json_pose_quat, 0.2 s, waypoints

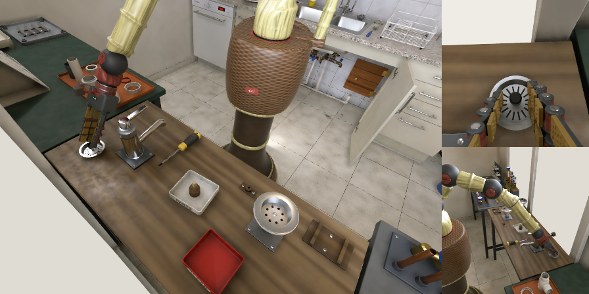R 710 -421 53, 57 -15 -81, -25 -97 0, 34. Base. Camera 1030 178 621, -64 -23 -73, -40 91 6
{"arm": {"position": [0.710, -0.421, 0.053], "rotation": [0.040, 0.943, -0.121, 0.307], "gripper": 0.034}, "base": [0.000, 0.000, 0.000]}

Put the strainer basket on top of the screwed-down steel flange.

{"arm": {"position": [0.716, -0.422, 0.044], "rotation": [0.041, 0.942, -0.121, 0.309]}}
